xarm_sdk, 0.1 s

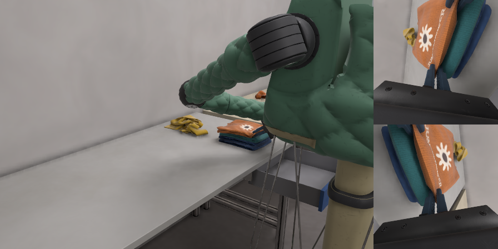R 457 -522 890, 83 8 -56, 56 -2 83, 7. L 452 -391 890, 83 -3 -56, -56 -4 -83, 7. Base. Camera -353 1113 1473, 61 -73 -31, -77 -64 0
right.set_servo_cartesian([457.0, -521.9, 889.7, 123.9, -3.6, 93.2])
right.set_gripper_position(50)
left.set_servo_cartesian([452.3, -391.0, 889.9, -124.2, -3.1, -90.1])
left.set_gripper_position(54)
base.move(0.0, 0.0, 0.0)

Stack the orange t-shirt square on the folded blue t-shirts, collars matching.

right.set_servo_cartesian([456.1, -522.4, 890.9, 123.9, -3.4, 93.1])
right.set_gripper_position(37)
left.set_servo_cartesian([451.4, -391.1, 890.7, -124.2, -3.3, -90.1])
left.set_gripper_position(45)
